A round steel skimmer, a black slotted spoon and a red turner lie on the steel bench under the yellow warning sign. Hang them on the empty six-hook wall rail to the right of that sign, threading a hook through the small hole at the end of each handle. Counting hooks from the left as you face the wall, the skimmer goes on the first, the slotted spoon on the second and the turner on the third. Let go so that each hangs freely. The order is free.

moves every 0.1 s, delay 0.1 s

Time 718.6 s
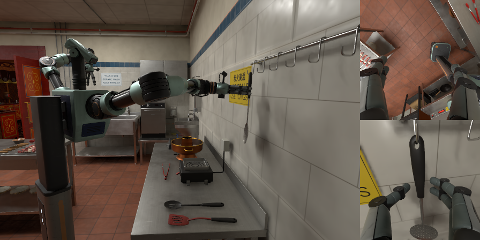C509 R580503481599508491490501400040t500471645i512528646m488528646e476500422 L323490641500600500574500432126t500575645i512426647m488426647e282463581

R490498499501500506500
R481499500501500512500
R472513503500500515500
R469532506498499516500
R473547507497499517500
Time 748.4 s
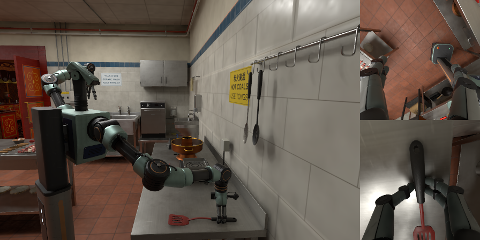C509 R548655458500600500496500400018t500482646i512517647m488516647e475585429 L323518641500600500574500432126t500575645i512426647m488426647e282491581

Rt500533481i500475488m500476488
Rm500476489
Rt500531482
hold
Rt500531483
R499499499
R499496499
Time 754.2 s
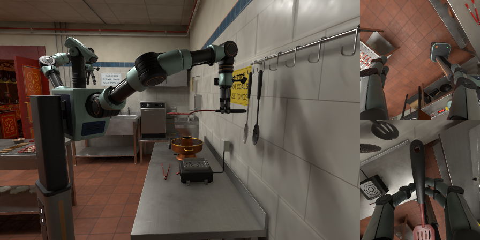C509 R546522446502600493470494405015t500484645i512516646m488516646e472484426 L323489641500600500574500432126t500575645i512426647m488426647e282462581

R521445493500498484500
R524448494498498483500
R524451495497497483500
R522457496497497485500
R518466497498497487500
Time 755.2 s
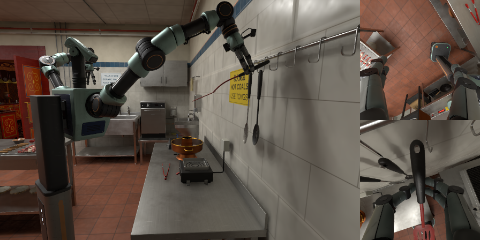C509 R566482441545589490476501403015t500484645i512516646m488516646e470468443 L323489641500600500574500432126t500575645i512426647m488426647e282462581

hold
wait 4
Rm500474487
R497500499
hold
hold
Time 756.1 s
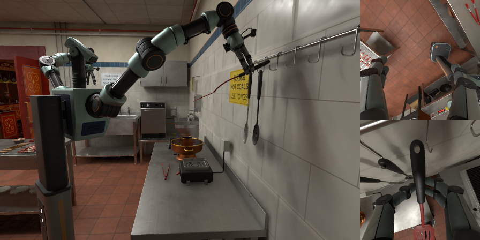C509 R566482441545589490475501403015t500484645i512516646m488516646e470468443 L323489641500600500574500432126t500575645i512426647m488426647e282462581

hold
R498498496
R498497492
R498497487
R498498485
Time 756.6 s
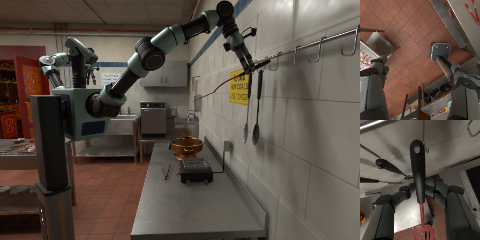C509 R566482439545589490476501403015t500484645i512516646m488516646e469468442 L323489641500600500574500432126t500575645i512426647m488426647e282462581

R498499486
R498501490
R497503495
R498504499500500501500
R498505500501500502500
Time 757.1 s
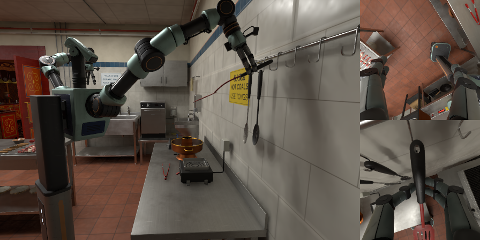C509 R565483434545589490476501403015t500484645i512516646m488516646e469469440 L323488640500600500574500432126t500575645i512426647m488426647e282462581

R499504500501500502500
R500504500501500502500
R500503499
R499501499500500501500
hold
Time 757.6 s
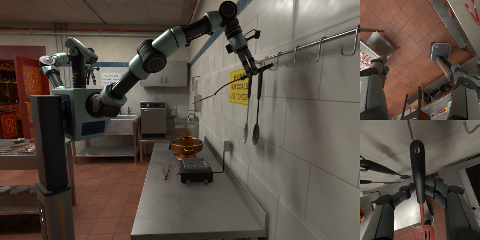C509 R566486434542590491475502403015t500484645i512516646m488516646e471470441 L323489641500600500574500432126t500575645i512426647m488426647e282462581

hold
hold
hold
R500504499501500499500
R501509499501500496500
R502510498501499492500
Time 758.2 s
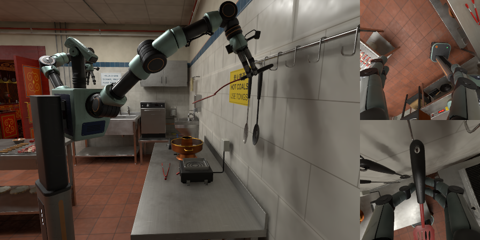C509 R566486435542590491475502403015t500484645i512516646m488516646e471471440 L323489641500600500574500432126t500575645i512426647m488426647e282462581

R501509497501498489500
R501508498501498487500
R502508499500499487500
R503508500500499487500
R504508500500498487500
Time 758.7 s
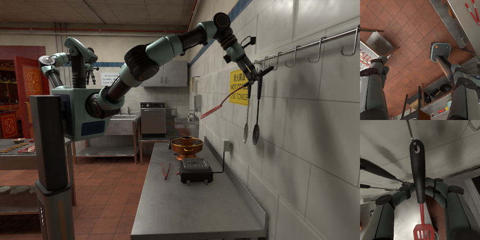C509 R568492434559580493479507403015t500484645i512516646m488516646e465481420 L323488640500600500574500432126t500575645i512426647m488426647e282462581

R503506500500499490500
R502503500500500493500
R500500499500500496500
Rt500529485m500474486
hold
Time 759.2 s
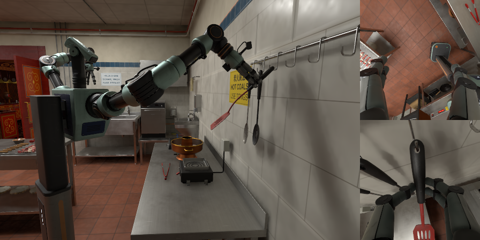C509 R571494434572569494482510402015t500484645i512516646m488516646e470502413 L324488640500600500574500432126t500575645i512426647m488426647e282462581

hold
hold
hold
L499501499
Re495492499 L498503500e500505501
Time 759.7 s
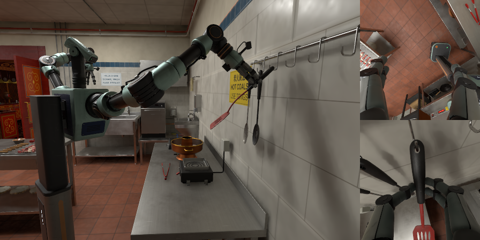C509 R571494434572569494482510402015t500483645i512516646m488515646e470502414 L323489641500600500574500432126t500575645i512426647m488426647e282462581

R498498500 L498506500e501507500
Re491487501 L498509499e501509500
Re491488502 L498511499e500512500
R498498499e491489504 L498513500e500514500
Re492491506 L498515500e500516500
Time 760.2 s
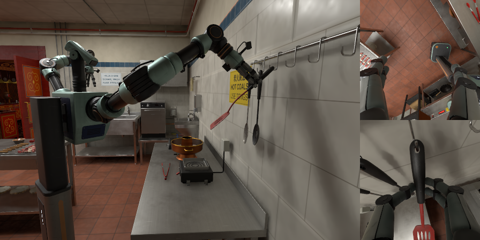C509 R571494434572569494482510402015t500483645i512516646m488515646e466497414 L323493641500600500574500432126t500575645i512426647m488426647e282466581

R498498499e492492508 L498517499e500518500
Re492494511 L498519499e500520500
Re493495513 L499520500e501520500
Re495498514 L499521500e500521500
Re496499515 L498522499e499522500
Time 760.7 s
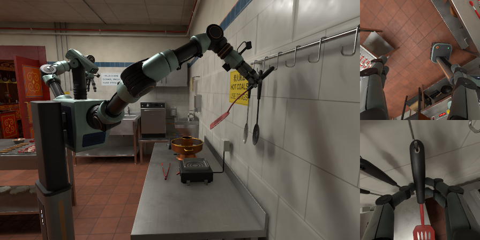C509 R570494434572569494482510402015t500483645i512516646m488515646e462494419 L323504641500600500574500432126t500575645i512426647m488426647e282476581

Re497501517 L498522499e499523500
R498498499500500500500e498503518 L498522499e500522500
Re499505519 L499521499e500521500
R498499499e501506519 L499520499e500520500
Re502508521 L499519499e501520500
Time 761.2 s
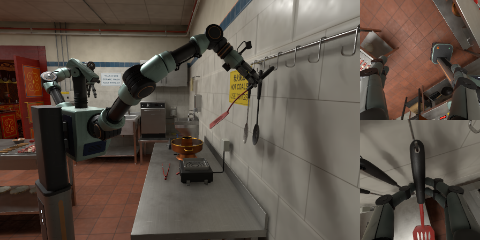C509 R570494434572569494482510402015t500483645i512516646m488515646e461495428 L323515641500600500574500432126t500575645i512426647m488426647e282487581

Re503508521 L498517500e501519500
Re504508520 L498515500e501516500
Re505508518 L498513499e500514500
Re505507516 L499511499e500512500
Re505506512 L499508499e500509500
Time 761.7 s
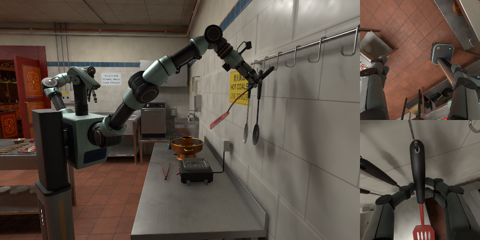C509 R570494434572569494482510402015t500483645i512516646m488515646e463499438 L323524641500600500574500432126t500575645i512426647m488426647e282497581

R499500499 L499506499e500506500
hold
hold
L498500499
hold
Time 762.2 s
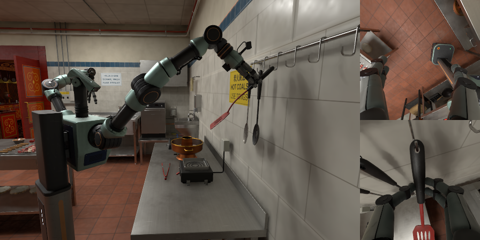C509 R570494434572569494482510402015t500483645i512516646m488515646e465501442 L323526641500600500574500432126t500575645i512426647m488426647e282499581

hold
hold
R500502497499500497500
R502504497499499493500
R504506496499498489500
R505507496498498486500
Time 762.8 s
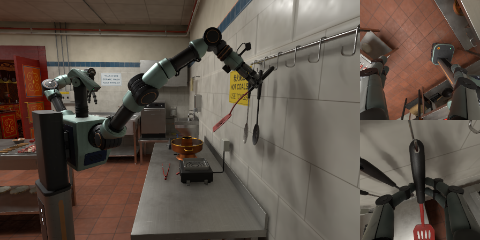C509 R571495434575566493483510402015t500483645i512516646m488515646e462502436 L323526641500600500574500432126t500575645i512426647m488426647e282500581

R507508498498498484500
R508508499498498484500
R509507499497500485500
R509507499496502485500
R510506499496504485500
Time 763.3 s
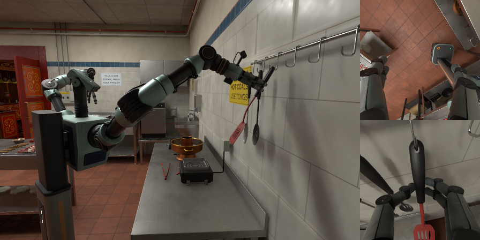C509 R576499433590542493488508401015t500483645i512516646m488515646e460518416 L323526640500600500574500432126t500575645i512426647m488426647e282500581

R510506499497504485500
R508505499498504488500
R505503500499503492500t500523490i500482493m500480491
R502501499499502495500t500508497i500493498m500493497
Rt500499500i500501500m500501500
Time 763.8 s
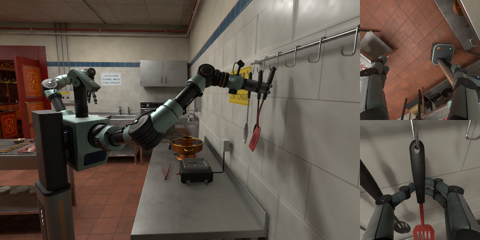C509 R580501432597520486485507401015t500483645i512516646m488515646e470540413 L323526640500600500574500432126t500575645i512426647m488426647e282499581

Rt500498500i500502500m500502500
Rt500497500i500503500m500503500
Rt500497500i500504500m500504500
Rt500490500i500509500m500510500
Rt500492500
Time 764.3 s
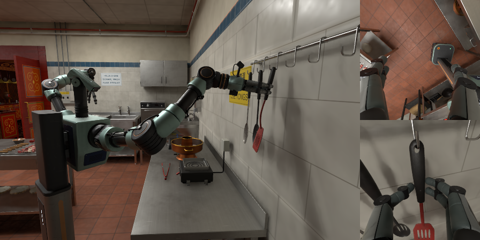C509 R581501432597517485484506402023t500479645i512519646m488519646e471543414 L323526641500600500574500432126t500575645i512426647m488426647e282500581

hold
Rm500503501
R497498500500500501500t500499500
R492497500500500503500
R485496500501500506500
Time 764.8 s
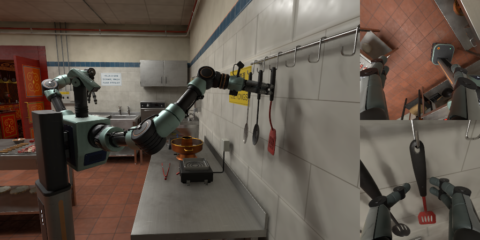C509 R581501433597518485484506402039t500471645i512527646m488528647e471542413 L323526641500600500574500432126t500575645i512426647m488426647e282500581

R476495501502499509500
R469494500502499512500
R467495499502499514500
R467497498502499515500
R467499496502499515500
